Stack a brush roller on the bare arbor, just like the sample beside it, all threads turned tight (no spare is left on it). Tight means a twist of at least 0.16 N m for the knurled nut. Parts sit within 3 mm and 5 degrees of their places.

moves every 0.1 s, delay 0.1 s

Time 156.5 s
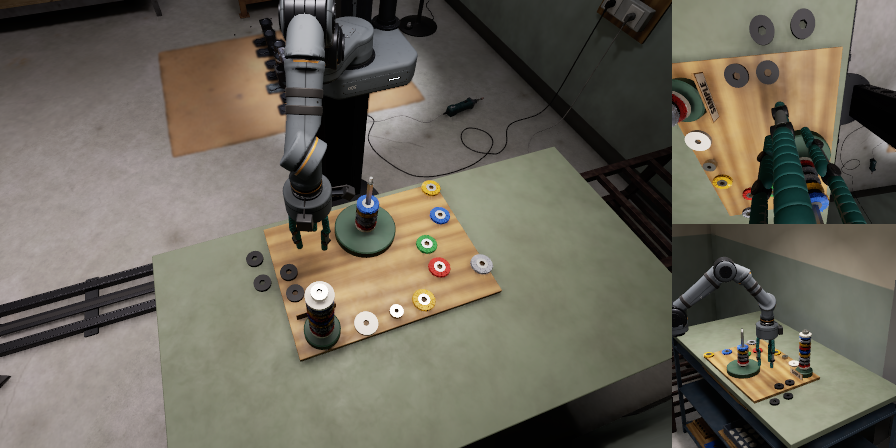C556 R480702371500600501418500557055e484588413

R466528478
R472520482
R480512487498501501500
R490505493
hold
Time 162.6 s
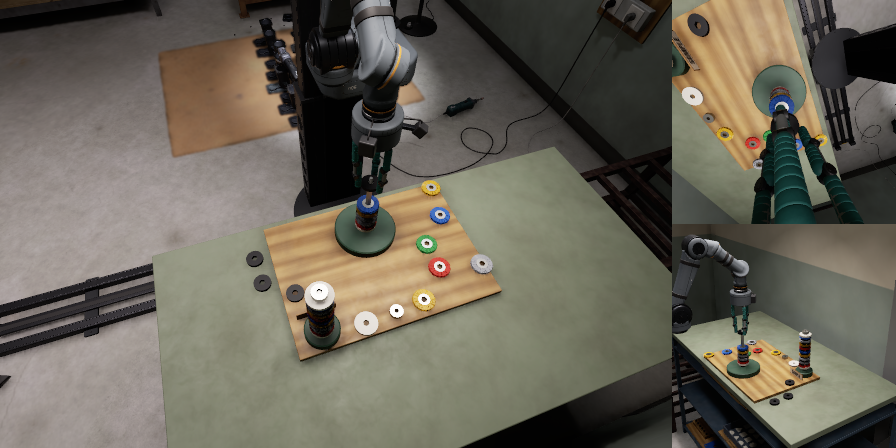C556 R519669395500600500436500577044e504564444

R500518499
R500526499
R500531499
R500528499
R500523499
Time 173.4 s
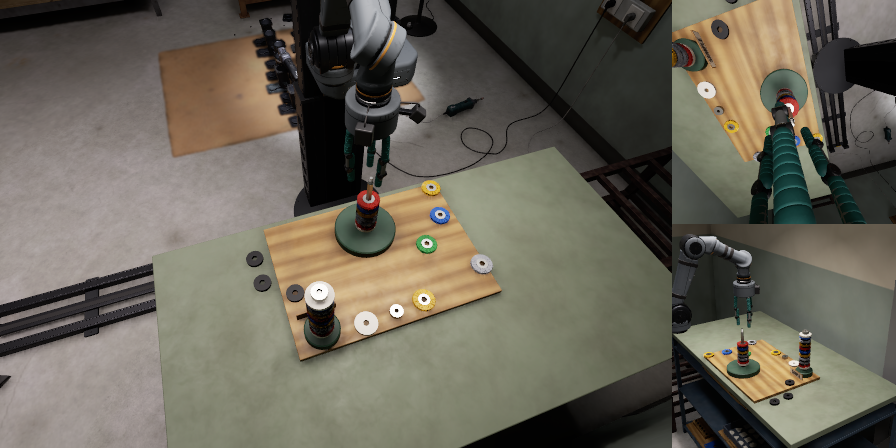C556 R511658387500600499431501572055e501565440

R464524463500502501500
R466527465499502501500
R467529466499502500500
R468532468499502500500
R470535469498502500500
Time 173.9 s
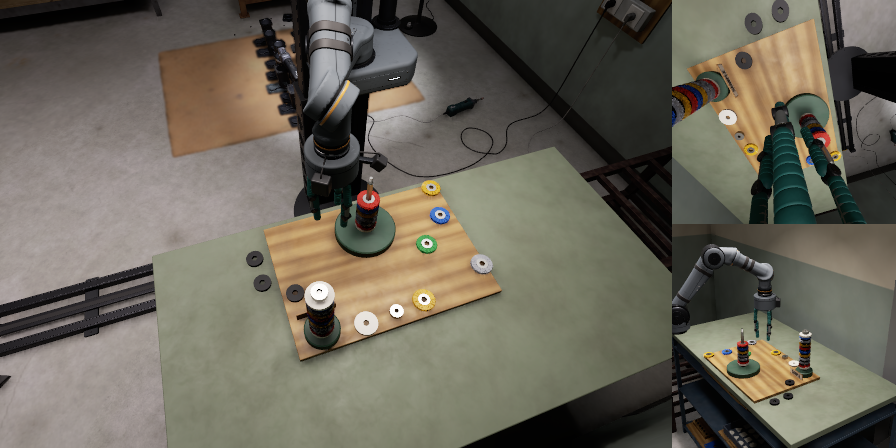C556 R491674367501600501434499575055e493578421

R472538471498502501500
R474541473498502501500
R476543475498502500500
R478545477499502500500
R482545481
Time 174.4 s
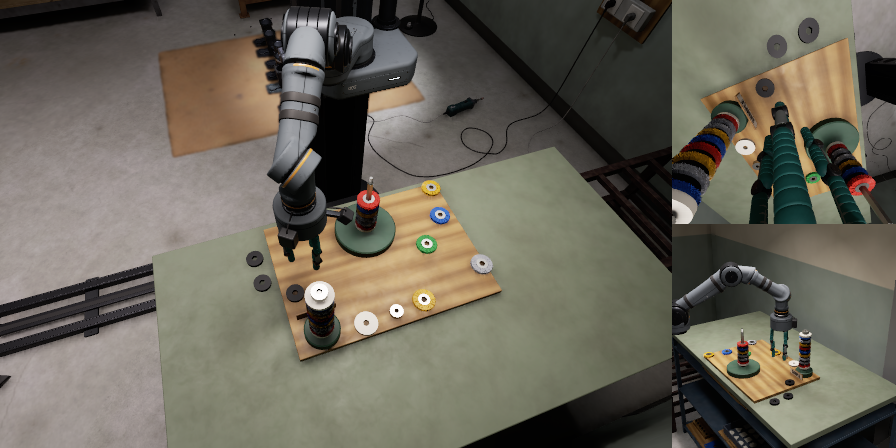C556 R478696353501600501436499577055e485598406

R486543484498501501500
R490533488
R493523492
R496512496
hold
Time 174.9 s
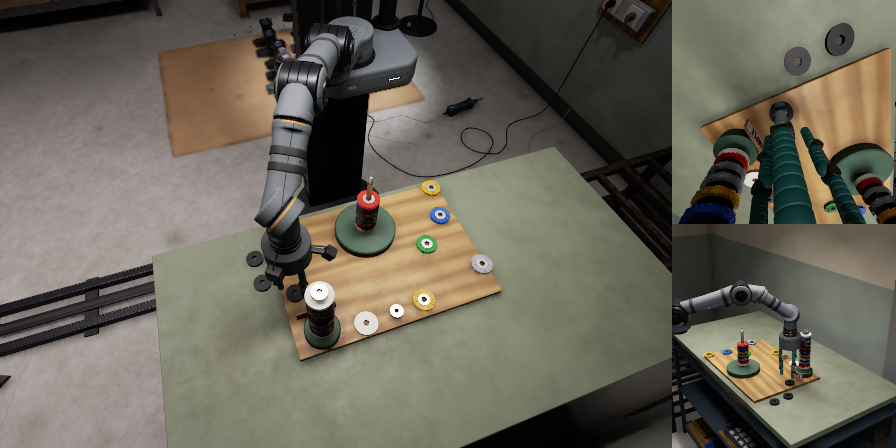C556 R473712348500600500437500578055e483612400

hold
hold
R500511500
R500521500
R500521499
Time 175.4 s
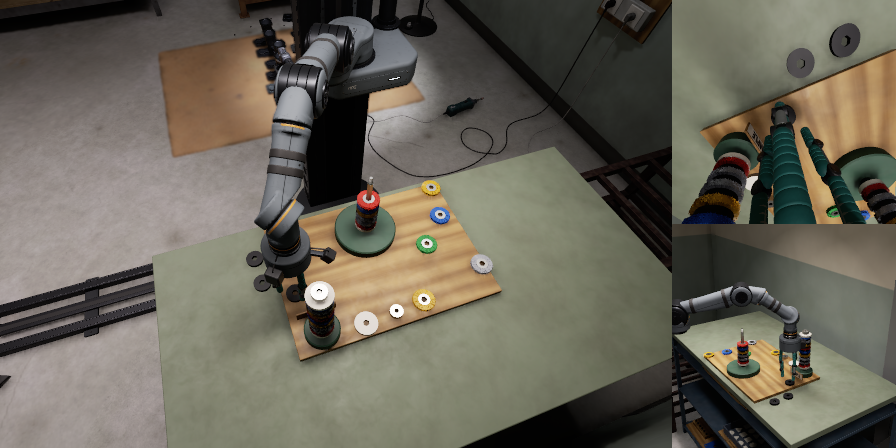C556 R473715348500600500437500578055e483614399

R500515499500500500484
R500508500
R500503500
hold
hold
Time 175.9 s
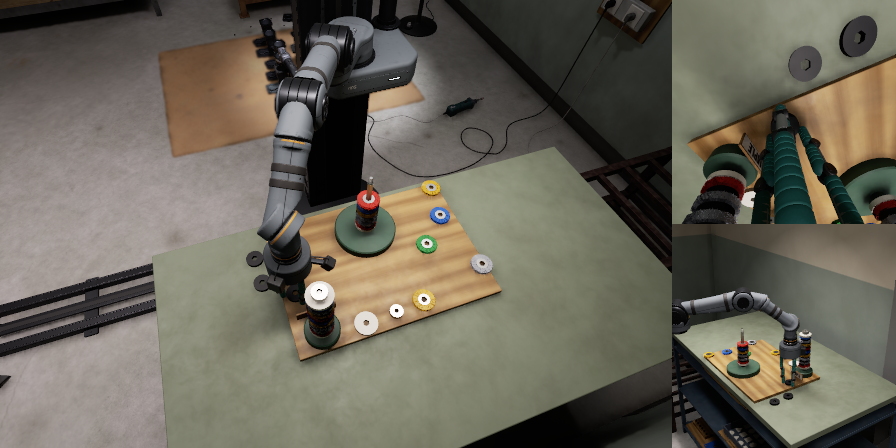C556 R473720348500600500437500578045e483618399

R500489500
R501477501
R506464506e500471510
R511456512
R515454518
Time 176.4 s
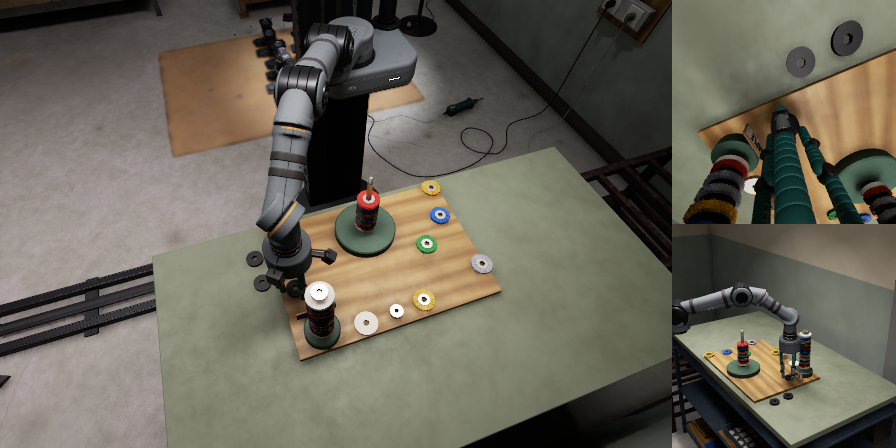C556 R475706350499600499437501578044e483605403

R520456522
R524459524
R526461527
R527463529
R528464529502499499500
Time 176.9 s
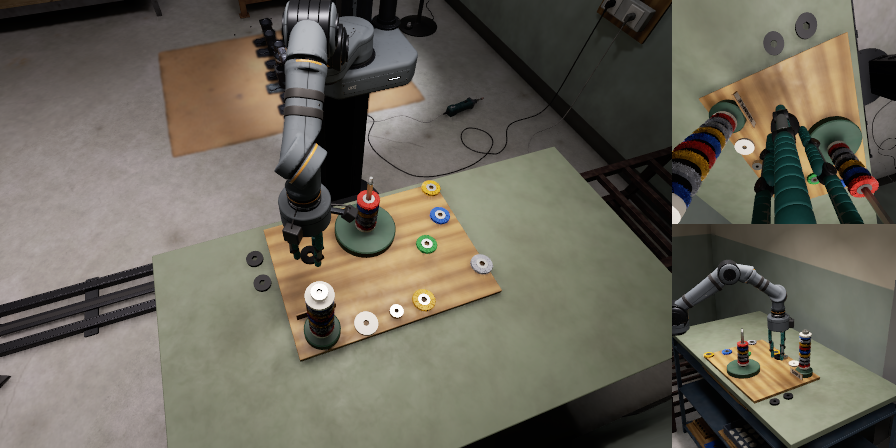C556 R486686362500600498437501578044e490582417

R529465530
R530466530
R530467531
R530467531
R531469531
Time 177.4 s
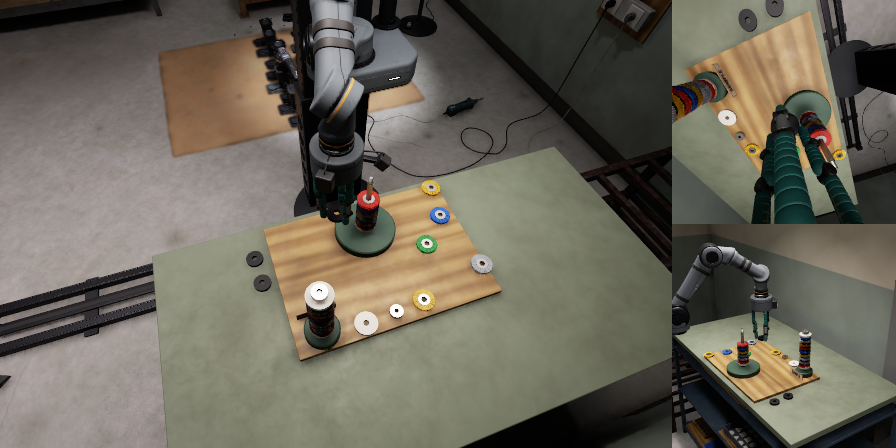C556 R504665379500600499436501577044e498568435

R532473532
R531484532
R528496530501499500500
R519508519
R509515508
